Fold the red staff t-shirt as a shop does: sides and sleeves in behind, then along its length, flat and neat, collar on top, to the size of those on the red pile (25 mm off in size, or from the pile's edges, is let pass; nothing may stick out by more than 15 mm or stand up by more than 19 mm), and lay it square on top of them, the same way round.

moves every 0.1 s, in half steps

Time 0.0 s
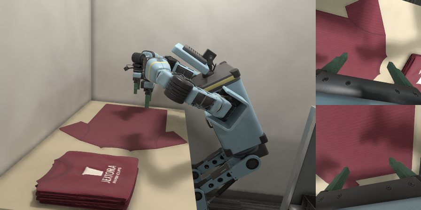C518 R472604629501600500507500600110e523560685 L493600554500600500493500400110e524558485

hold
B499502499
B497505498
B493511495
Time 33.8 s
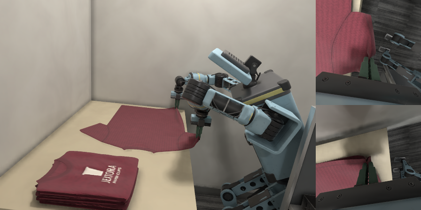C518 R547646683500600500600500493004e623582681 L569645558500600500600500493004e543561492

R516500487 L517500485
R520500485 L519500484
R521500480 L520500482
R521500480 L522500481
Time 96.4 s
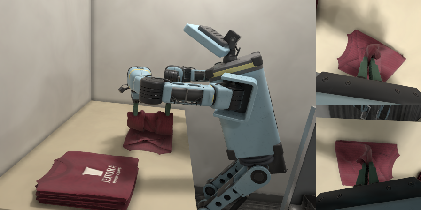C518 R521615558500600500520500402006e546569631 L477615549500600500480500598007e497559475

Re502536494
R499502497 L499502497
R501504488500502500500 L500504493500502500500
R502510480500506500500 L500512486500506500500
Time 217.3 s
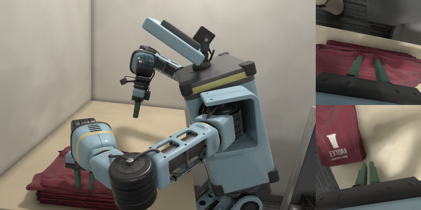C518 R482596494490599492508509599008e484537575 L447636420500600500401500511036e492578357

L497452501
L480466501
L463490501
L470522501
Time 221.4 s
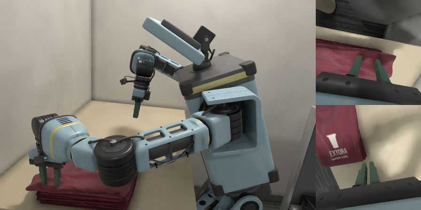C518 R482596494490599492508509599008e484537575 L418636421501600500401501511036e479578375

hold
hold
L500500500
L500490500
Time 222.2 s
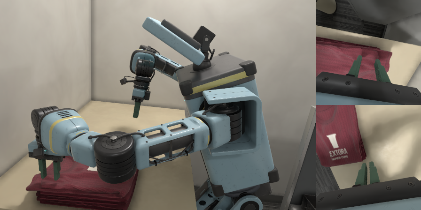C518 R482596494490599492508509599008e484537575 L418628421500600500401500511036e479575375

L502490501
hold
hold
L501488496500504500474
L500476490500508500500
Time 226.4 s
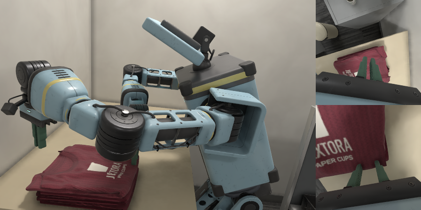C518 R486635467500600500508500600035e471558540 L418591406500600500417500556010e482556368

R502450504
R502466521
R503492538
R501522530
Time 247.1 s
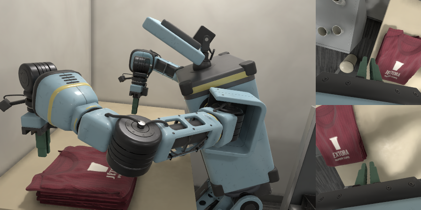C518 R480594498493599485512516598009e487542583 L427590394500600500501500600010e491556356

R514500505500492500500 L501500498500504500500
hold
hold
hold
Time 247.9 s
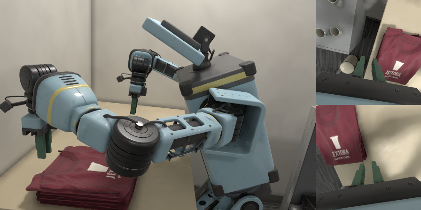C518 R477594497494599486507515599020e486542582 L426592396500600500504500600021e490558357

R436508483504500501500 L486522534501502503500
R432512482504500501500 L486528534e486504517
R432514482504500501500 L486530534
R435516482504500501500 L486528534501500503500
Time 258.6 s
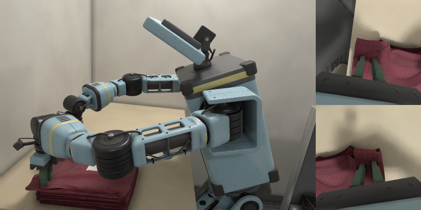C518 R414638481491600500507500600020e472569535 L411637425495600501508500600021e477577381

R492506502 L493502500
R490506500 L490504500
R490506500 L490504500
R490506500 L492502502
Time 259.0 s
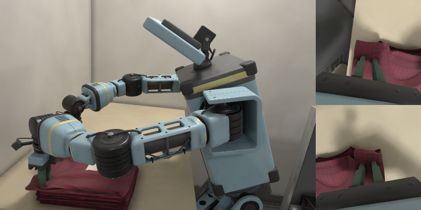C518 R413638481492600500507500600020e472569533 L410637425495600501508500600021e476577382

R492506502
hold
hold
L497504501
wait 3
R497506501502500501490 L498502499500500500490
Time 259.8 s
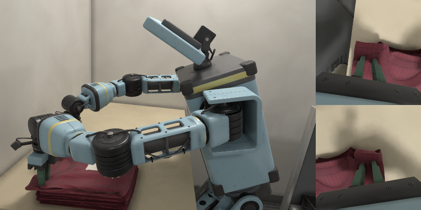C518 R413638481492600500507500600020e472569533 L410638426495600501508500600021e476577383

R497504501502500501490 L500502500500500500490
L500502500500500500490
hold
L498502499500500500503
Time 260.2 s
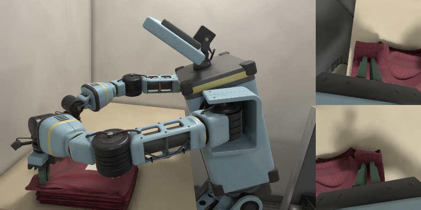C518 R412638481492600501507500600010e472569533 L410637426495600501508500600009e476577382

hold
hold
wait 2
R500504500500500500495 L499502502500500500494
R500504500500500500495 L499502502500500500494
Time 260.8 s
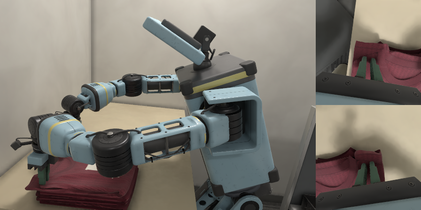C518 R412638481491600501507500600003e472569533 L410637426495600501508500600007e476577382

hold
hold
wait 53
R500500500500500500535 L500500500500500500534
R500484500 L500484500
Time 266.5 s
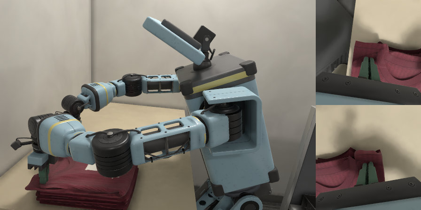C518 R413638481491600501507500600011e472569533 L410637426495600501508500600010e476577382

R499470502500502500500 L498470499500498500500
R500472500498512499500 L498472499500488500500
R500486500495524497500 L500486500500476500500
R501492498493530495500 L500494500499468497500
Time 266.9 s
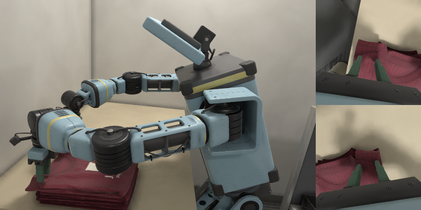C518 R412633481492600500516501599036e472566534 L410633425495600500499500600036e476575382

R500494500495534494500 L500494500499464497500
R500494500495536494500 L500494500501464498500
R501494498495536494500 L501494498501464498500
R501494498493536495500 L501494498499464497500
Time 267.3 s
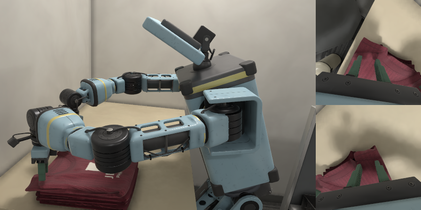C518 R413632481496600497541504591036e472566533 L410631425497600499472500596036e475574383

R501496498495538497500 L500494500499462497500
R501496503495536497500 L499496502499464497500
R500496500495536494500 L500496500499464497500
R500496500495536494500 L500496500499464497500
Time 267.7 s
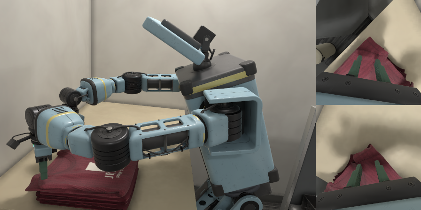C518 R413631481499600494565505576036e472566534 L410630425499600498447501585036e475574385

R501498498493536495500 L498496499500464500500
R499498502493536495500 L498498499500464500500
R499498502495536494500 L500498500499462497500
R500498500495536494500 L499498502499464497500
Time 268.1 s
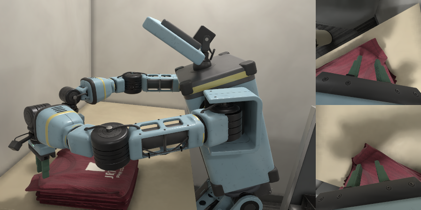C518 R413630481500600490581505558036e472567535 L409629425500600498428502570036e474574386

R498498499493536495500 L498498499501464498500
R497498501493536495500 L498498499501464498500
R499498502493536495500 L500500500499464497500
R499498502495536494500 L499498502499464497500
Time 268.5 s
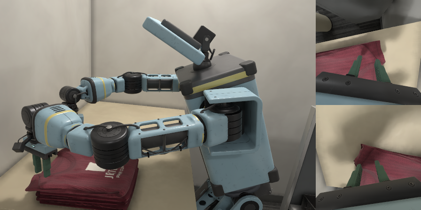C518 R412629481501599485595504531036e472567537 L409629425503600499411503545036e474574387

R499500502495536494500 L499498502499464497500
R497500501493536495500 L498498499501464498500
R497500501495536497500 L498500499501462498500
R499498502495536497500 L498500499499462497500
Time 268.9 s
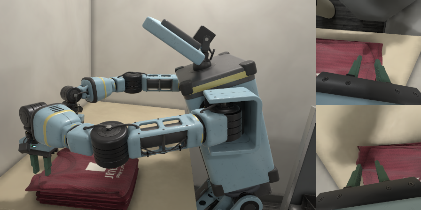C518 R412629481500598481600501504036e472567539 L409629425505600500402504519036e474574388

R499498502495536494500 L497500501499464497500
R496498502495536494500 L497500501498464499500
R496500502493536495500 L497500501500464500500
R496500502493532495500e500494514 L497500501501466498500
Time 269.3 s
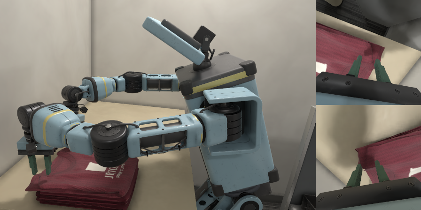C518 R411629481498597478597497477036e472568542 L408629425506600501401506492036e473574389

R498500503495528497500 L497500501501470498500
R497500501497522498500 L499500502499478497500
R499500502497518498500 L500500500498484499500
R499500502 L500500500500492500500
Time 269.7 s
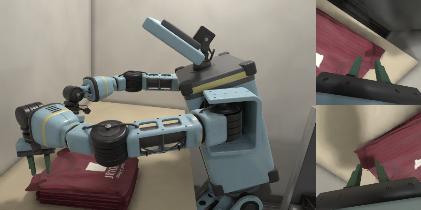C518 R411629482496597475592493461036e472567545 L408628426507600502404507474036e473574390

hold
hold
hold
hold
R499506497 L498506499
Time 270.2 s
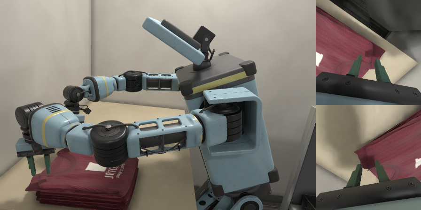C518 R411629482496597475591493460036e472567545 L408628425507600502404507473036e473575390

R499512497 L498514499
R499522497 L498522496
R499528497 L498526496
R499530497 L499528497
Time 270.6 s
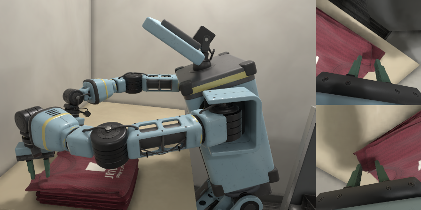C518 R411632481496597475591493460036e472569543 L407632425507600502404507473036e473576390

R500528500 L500528500
R500524500 L500522500
R500518500 L500516500
R500508500 L500508500
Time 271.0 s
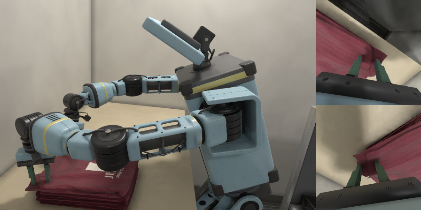C518 R411638481496597475591493460036e472572543 L407637425507600502404507473036e473578391

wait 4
L500502500
L500504500
R503504499 L502504501
R504504498 L504504501
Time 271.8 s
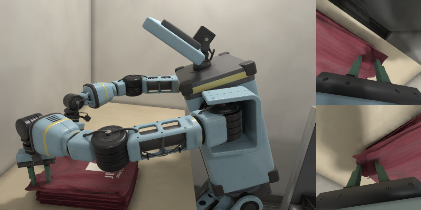C518 R411638481496597475591493460036e472572543 L408638425507600502404507473036e474579391

R504504498
hold
L502502501
hold
R503504499501500498490 L502502501500500500490
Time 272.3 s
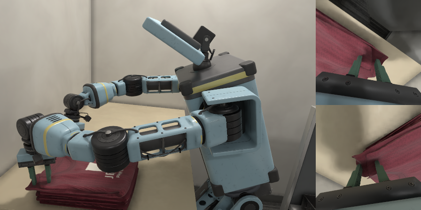C518 R411638481496597475591493460036e472572543 L408638425507600502404507473036e474579390

R504504498 L504504501
R507504497500500500500 L506504502
R507504497500500500497
hold
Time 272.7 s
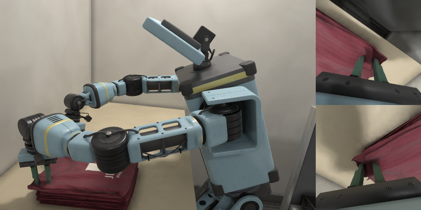C518 R412638481496597475591493460024e472572543 L409638425506600502404507473026e474579390

L500504500500500500497
hold
hold
hold
R504504498500500500490 L504504501500500500490
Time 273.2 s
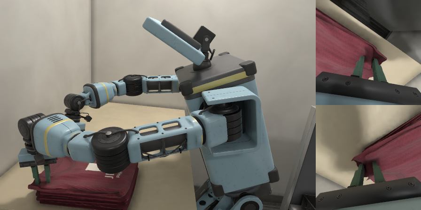C518 R412638481496597475591493460024e472572543 L409638425506600502404507473023e474579390

R507504497 L507504500500500500490e501496491
R507504497
L503504499
hold
hold
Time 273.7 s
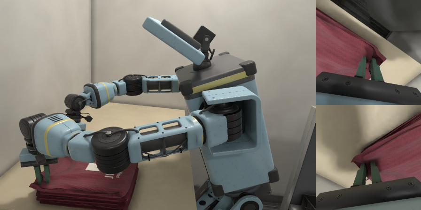C518 R413638480496597475591493459014e472571544 L410638425506600502404506473014e474578388

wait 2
R503502499 L500500500
R503498499 L500496500
R500496500 L500494500
R500494500 L501494498
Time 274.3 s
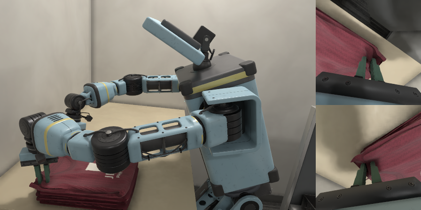C518 R413637480496597475591493459014e472571544 L410637425506600502404507473014e474578388

L501496498
L500498500
hold
hold
hold
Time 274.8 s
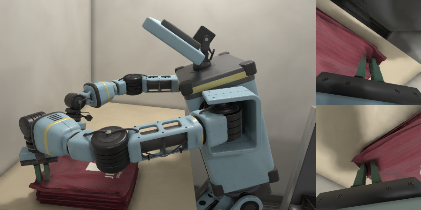C518 R413637480496597475591493459014e472571544 L410637425506600502404507473014e474578388

R500500500500500500493 L500500500500500500493
R500502500500500500493 L500500500500500500493
L500500500500500500494
hold
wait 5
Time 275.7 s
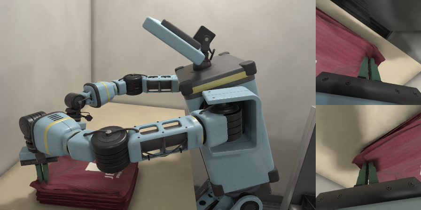C518 R413637480496597475591493459005e472571544 L410636425506600502404507473005e474578388

hold
R500500500
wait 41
R498500499
R496500499502498501500 L496500499
R493500500502498504500 L493500500499502502500
R490500500 L490500500
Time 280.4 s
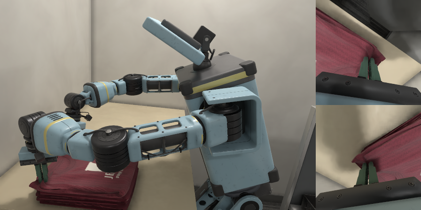C518 R412637480495597476592494460005e472571544 L409636425506600502404506473005e474578389

R489500502502498504500 L488500499499502502500
R489498502502498504495 L487498501498504503500
R487498501502498504500 L488498499
R489500502502498504500 L488500499499502502500
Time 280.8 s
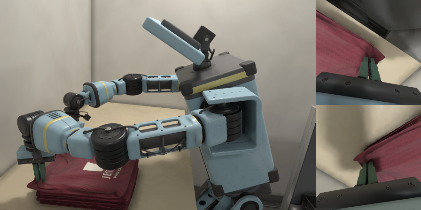C518 R410636480494597477592497461003e472570542 L407636425505600501403505475005e473577391

R492500502 L491500499499502502500
R494500501501500503500 L493500500
R496500499
R497500501502500501500
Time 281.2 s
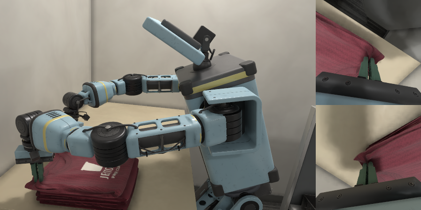C518 R408636481492597478592499462003e472570541 L405636425504600500403504476005e473577393

hold
hold
R500502500500500500510 L500500500500500500508
hold
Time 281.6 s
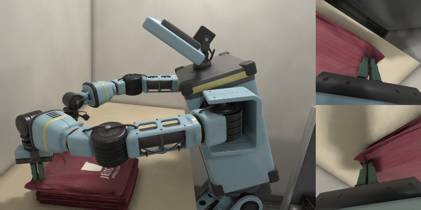C518 R408636481492597478593500462006e472570541 L405636425504600500403504476013e473577393

hold
R500500500
hold
R500498500
R500496500 L500498500
R500494500 L500494500
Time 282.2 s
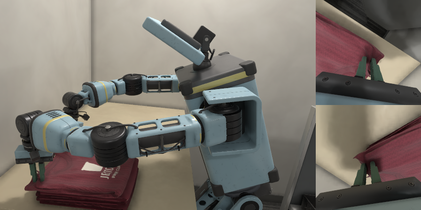C518 R408636481492597478593500462013e472570541 L405636425504600500403504476013e473577393

R500494500 L500492500
R500496500
R500498500 L500498500
hold
hold
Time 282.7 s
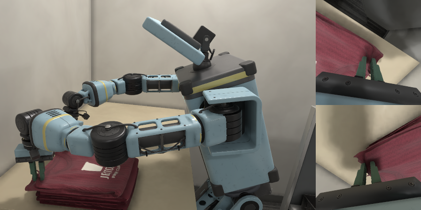C518 R408635481492597478593499462013e472569541 L405635425504600500403504476013e473576392

hold
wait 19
R500500500500500500487 L500500500500500500494
L500500500500500500494
hold
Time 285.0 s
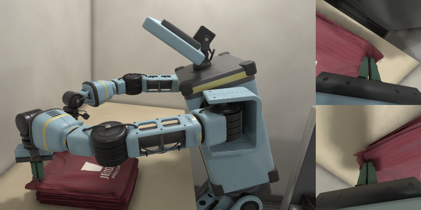C518 R408635481492597478593500462002e472569541 L405635425504600500403504476005e473576392

hold
hold
hold
hold
hold
hold
hold
hold
hold
hold
hold
hold
hold
hold
hold
hold
hold
hold
hold
hold
hold
hold
hold
hold
hold
hold
hold
hold
hold
hold
hold
hold
hold
hold
hold
hold
hold
hold
hold
hold
hold
hold
hold
hold
hold
hold
hold
hold
hold
L500500500500500500509
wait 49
L500498500
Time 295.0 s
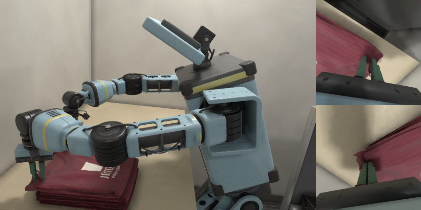C518 R408635481492597478593500462002e472569541 L405635425504600500403504476014e473576392

L500496500
L500494500
L500492500
L500494500
